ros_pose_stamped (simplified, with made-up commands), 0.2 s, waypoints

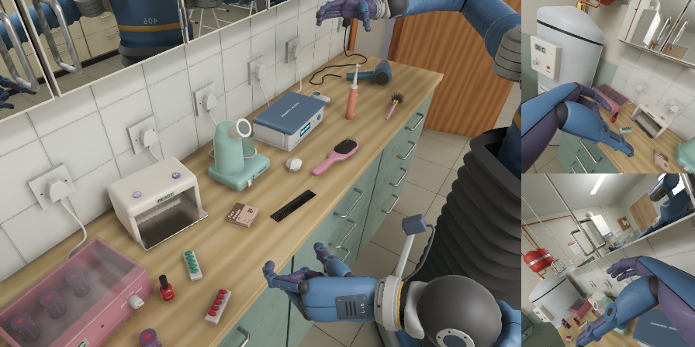R 496 -395 1264, 54 83 -15, 84 -52 14, 116, tips 15 -27 139, 23 111 142, 6 111 142, -11 111 137. L 775 286 1131, 27 -86 -44, -96 -28 -4, 49, tips 15 6 145, 15 -82 142, 6 -34 80, -9 -31 71. Camera 871 636 1608, -10 -76 -64, -99 14 -1
right_pose: {position: {x: 0.4959, y: -0.3954, z: 1.2644}, orientation: {x: -0.640, y: -0.408, z: -0.594, w: 0.267}}
right_gripper: {position: 0.1162}
right_thumb: {thumb_x: 0.0150, thumb_y: -0.0270, thumb_z: 0.1387}
right_index: {index_x: 0.0230, index_y: 0.1107, index_z: 0.1422}
right_middle: {middle_x: 0.0060, middle_y: 0.1109, middle_z: 0.1421}
right_ring: {ring_x: -0.0105, ring_y: 0.1115, ring_z: 0.1375}
left_pose: {position: {x: 0.7748, y: 0.2865, z: 1.1307}, orientation: {x: 0.674, y: -0.516, z: 0.433, w: 0.304}}
left_gripper: {position: 0.0495}
left_thumb: {thumb_x: 0.0148, thumb_y: 0.0063, thumb_z: 0.1450}
left_index: {index_x: 0.0151, index_y: -0.0819, index_z: 0.1421}
left_middle: {middle_x: 0.0064, middle_y: -0.0345, middle_z: 0.0805}
left_ring: {ring_x: -0.0086, ring_y: -0.0314, ring_z: 0.0708}

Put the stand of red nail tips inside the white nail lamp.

right_pose: {position: {x: 0.4965, y: -0.3953, z: 1.2644}, orientation: {x: -0.640, y: -0.408, z: -0.594, w: 0.267}}
left_pose: {position: {x: 0.8051, y: 0.2780, z: 1.0897}, orientation: {x: 0.656, y: -0.563, z: 0.398, w: 0.306}}
left_gripper: {position: 0.0385}
left_thumb: {thumb_x: 0.0149, thumb_y: -0.0009, thumb_z: 0.1428}
left_index: {index_x: 0.0150, index_y: -0.0747, index_z: 0.1421}
left_middle: {middle_x: 0.0064, middle_y: -0.0346, middle_z: 0.0805}
left_ring: {ring_x: -0.0086, ring_y: -0.0314, ring_z: 0.0707}
